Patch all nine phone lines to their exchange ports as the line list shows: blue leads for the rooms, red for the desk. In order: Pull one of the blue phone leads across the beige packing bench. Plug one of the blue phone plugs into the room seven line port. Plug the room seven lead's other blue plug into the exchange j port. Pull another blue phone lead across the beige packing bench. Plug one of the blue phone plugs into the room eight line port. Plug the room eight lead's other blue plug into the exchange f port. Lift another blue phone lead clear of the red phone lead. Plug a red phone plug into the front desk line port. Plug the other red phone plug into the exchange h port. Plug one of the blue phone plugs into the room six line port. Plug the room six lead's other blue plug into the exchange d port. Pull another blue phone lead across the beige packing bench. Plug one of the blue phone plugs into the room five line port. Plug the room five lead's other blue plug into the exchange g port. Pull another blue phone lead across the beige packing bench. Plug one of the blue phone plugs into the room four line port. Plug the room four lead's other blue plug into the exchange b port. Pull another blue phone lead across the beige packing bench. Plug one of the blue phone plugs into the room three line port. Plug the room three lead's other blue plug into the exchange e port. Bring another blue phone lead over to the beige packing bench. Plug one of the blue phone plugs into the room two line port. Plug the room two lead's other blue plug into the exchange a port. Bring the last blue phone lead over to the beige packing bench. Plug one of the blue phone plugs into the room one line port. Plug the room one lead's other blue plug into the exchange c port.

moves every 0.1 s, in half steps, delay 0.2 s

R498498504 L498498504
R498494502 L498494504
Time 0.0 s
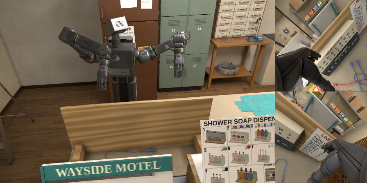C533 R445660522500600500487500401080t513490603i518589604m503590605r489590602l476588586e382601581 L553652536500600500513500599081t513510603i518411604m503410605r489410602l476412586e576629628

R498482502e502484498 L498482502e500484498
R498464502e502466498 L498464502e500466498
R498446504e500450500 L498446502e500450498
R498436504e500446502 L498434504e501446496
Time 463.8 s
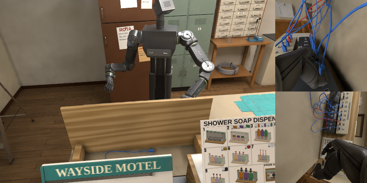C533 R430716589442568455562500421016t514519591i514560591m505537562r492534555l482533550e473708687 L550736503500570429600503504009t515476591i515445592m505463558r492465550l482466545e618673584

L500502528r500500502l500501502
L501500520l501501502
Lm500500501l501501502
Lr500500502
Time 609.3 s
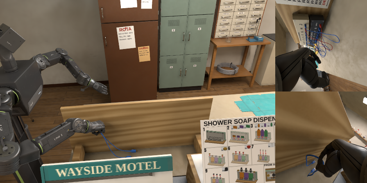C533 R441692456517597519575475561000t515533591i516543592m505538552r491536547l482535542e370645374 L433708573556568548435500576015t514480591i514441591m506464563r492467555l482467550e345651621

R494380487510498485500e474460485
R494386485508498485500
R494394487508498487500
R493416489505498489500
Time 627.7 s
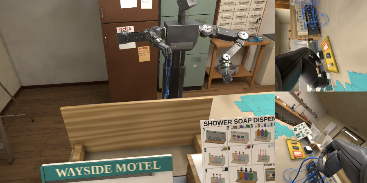C533 R549646581529591469561458433000t514533591i516543592m505538552r491536547l482535542e466633657 L671708592549568446574500567015t514480591i514441591m506464563r492467555l482467550e717651681

hold
hold
hold
hold
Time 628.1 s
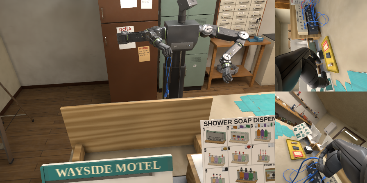C533 R548646582529591469561458433000t514533591i516543592m505538552r491536547l482535542e466633657 L671708592550568446574500567015t514480591i514441591m506464563r492467555l482467550e717651681

hold
hold
hold
hold
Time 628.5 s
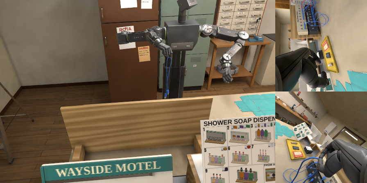C533 R549646581529591469562458433000t514533591i516543592m505538552r491536547l482535542e466633657 L672708592550568446574500567015t514480591i514441591m506464563r492467555l482467550e717651681

hold
hold
hold
hold
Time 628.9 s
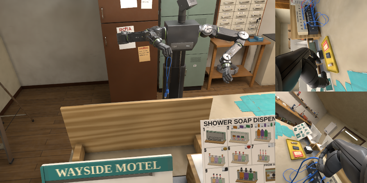C533 R549646581529591469561458433000t514533591i516543592m505538552r491536547l482535542e466633657 L671708592550568446574500567015t514480591i514441591m506464563r492467555l482467550e717651681

hold
hold
hold
hold
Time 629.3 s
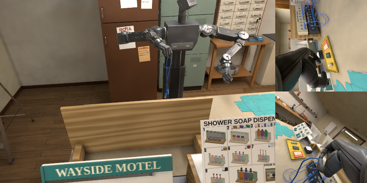C533 R549646581529591469562458433000t514533591i516543592m505538552r491536547l482535542e466633657 L671708592550568446574500567015t514480591i514441591m506464563r492467555l482467550e717651681

hold
R506500499
R513502496498502500500
R521504491498504498500
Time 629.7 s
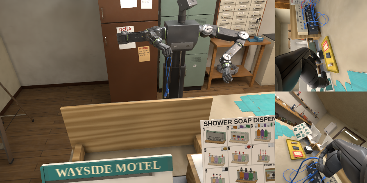C533 R549646581529591469561458433000t514533591i516543592m505538552r491536547l482535542e466633657 L671708592550568446574500567015t514480591i514441591m506464563r492467555l482467550e717651681

R530506486496506498500
R543510479496506498500
R552512472494508497500
R565514466494510497500
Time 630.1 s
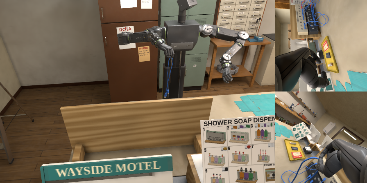C533 R554647579529590467559456432000t514533591i516543592m505538552r491536547l482535542e468634652 L671708592550568446574500568015t514480591i514441591m506464563r492467555l482467550e717651681

R573518461493512495500
R586522454491514495500
R597524450489516495500
R608524443489518495500e588534406
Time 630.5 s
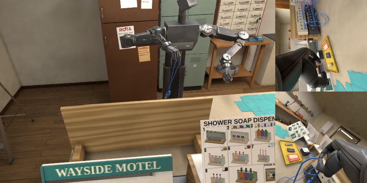C533 R566650571529588462554453430000t514533591i516543592m505538552r491536547l482535542e476637640 L671708592550568446574500568015t514480591i514441591m506464563r492467555l482467550e717651681

R612526440489518493500e604538408
R612526440489518493500e607538419
R608526443489518493500e612540429
R597522450489516495500e606534443
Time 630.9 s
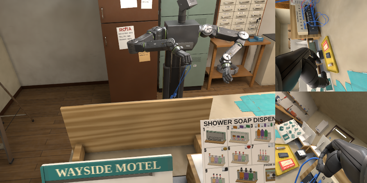C533 R585655560527585455545447428000t514533591i516543592m505538552r491536547l482535542e492642624 L672708592550568446574500568015t514480591i514441591m506464563r492467555l482467550e717651681

R588520455489514495500
R575516461491512495500
R565516466493512495500
R550512472494510497500
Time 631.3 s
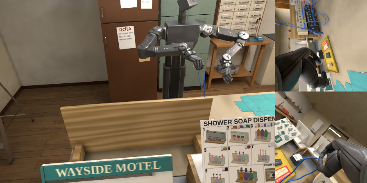C533 R601659551526581448537442427000t514533591i516543592m505538552r491536547l482535542e510648616 L672708592550568446574500568015t514480591i514441591m506464563r492467555l482467550e717651681

R539512479494508497500
R528516489
R516524500498504500500
R502540514502502500500e506518503
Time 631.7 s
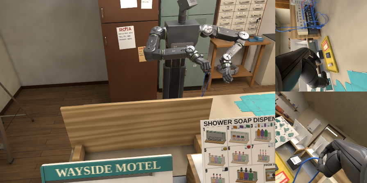C533 R609662547525580445532439427000t514533591i516543592m505538552r491536547l482535542e519651613 L672708592550568446574500568015t514480591i514441591m506464563r492467555l482467550e717651681

R491558525506502503500
R484572534508500503500
R481578538510500503500
R481582542510500503500
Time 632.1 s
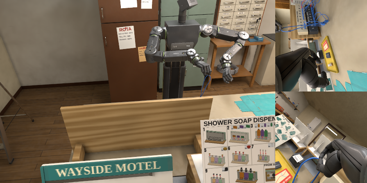C533 R609670550523581446532441426000t514533591i516543592m505538552r491536547l482535542e519655615 L672708592549568446574500567015t514480591i514441591m506464563r492467555l482467550e717651681

R480584544509500505500e482536518
R478584546511500505500e482532518
R478584550511500505500e479532520
R475586555513500506500e479534522
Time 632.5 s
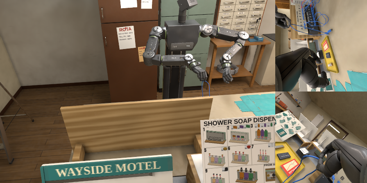C533 R606685557521585451534447422000t514533591i516543592m505538552r491536547l482535542e515662618 L672708592549568446574500567015t514480591i514441591m506464563r492467555l482467550e717651681

R474586561515500506500
R471586569519500508500
R467584572521500509500
R466584578523500509500
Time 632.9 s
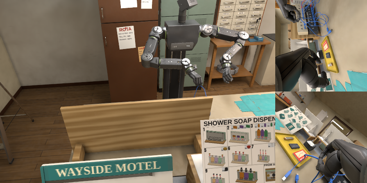C533 R602701567518589459535455418000t514533591i516543592m505538552r491536547l482535542e511668622 L672708592549568446574500567015t514480591i514441591m506464563r492467555l482467550e717651681

R466584578523500509500e474524527
R466584580521500509500e477522525
R466584578521500509500
R466580578521500509500
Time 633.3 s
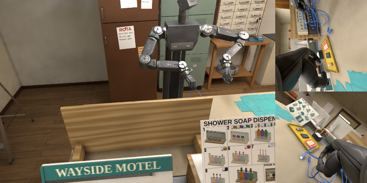C533 R596716581513595471537468413000t514533591i516543592m505538552r491536547l482535542e506673627 L672708592549568446574500567015t514480591i514441591m506464563r492467555l482467550e717651681

R466578580521500509500
R466574580521500509500
R464570580519500508500
R464568580519500508500e480516528
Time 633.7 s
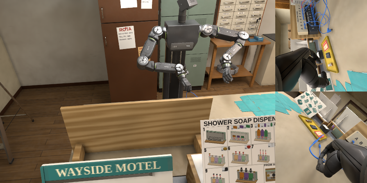C533 R590730595508598482539481410000t514533591i516543592m505538552r491536547l482535542e502678633 L672708592549568446574500567015t514480591i514441591m506464563r492467555l482467550e717651681

R464566580519500508500
R466564578517500508500
R468558575517500506500
R474548559513500506500
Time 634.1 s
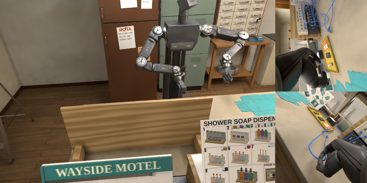C533 R584742609503600493539492408000t514533591i516543592m505538552r491536547l482535542e499682638 L672708592549568446574500567015t514480591i514441591m506464563r492467555l482467550e717651681

R483532542510500503500
R491518523
hold
hold
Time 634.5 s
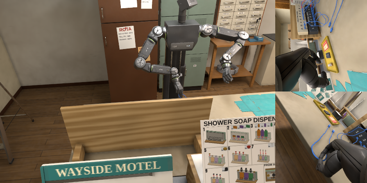C533 R580748617501600500539499408000t514533591i516543592m505538552r491536547l482535542e497684642 L672708592549568446574500567015t514480591i514441591m506464563r492467555l482467550e717651681

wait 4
R496498499
hold
hold
hold
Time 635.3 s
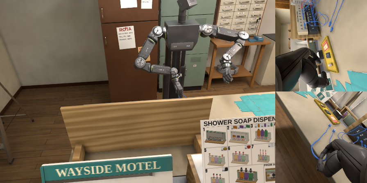C533 R580749617500600500539500408000t514533591i516543592m505538552r491536547l482535542e497684642 L672708592549568446574500567015t514480591i514441591m506464563r492467555l482467550e717651681

hold
R500500502t503515489i503488489m500500502r500500501l500500501
Rt501500497i500503497m500499506r500499503l501498505
Rt500488500i498515500r500498507l500499505
Rt500485501i498517500m500499507r500499505l501498506
Rt500486502i498515501
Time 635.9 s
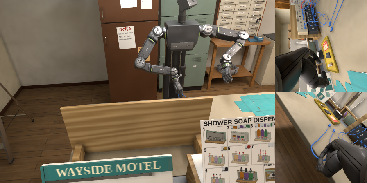C533 R580749617500600500539500408000t514532589i516547590m505537557r491535550l482534546e497684642 L672708592550568446574500567015t514480591i514441591m506464563r492467555l482467550e717651681

Rt500494500i499506500m500500504r500500502
Rt500499499i500501500
Ri500499500r500500502
Ri500499500
hold
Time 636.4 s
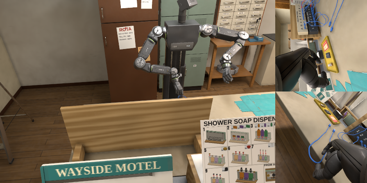C533 R580749617500600500539500408016t514519590i514560591m505537562r491534555l482533550e497684642 L672708592549568446574500567015t514480591i514441591m506464563r492467555l482467550e717651681

hold
R498486502 L483502506500502500500
R496470501500498502500e496484487 L465508510500506500500
R490440497498498504500e486470482 L431518518500512500500
R477418491495494507500e476456479 L404526524500518500500
R445410475488488517500 L379532529500522500500
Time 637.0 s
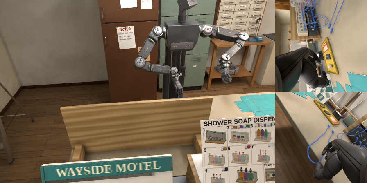C533 R579744617499600499540500408016t514519590i514560591m505537562r491534555l482533550e496682641 L666709593548568444576500565015t514480591i514441591m506464563r492467555l482467550e716654680

R410418460480480528500 L367536532500526500500
R385430449473474535500 L361536533500526500500
R374436444471472541500 L359536533500526500500
R370440441469470540500e422412541 L359536535500526500500
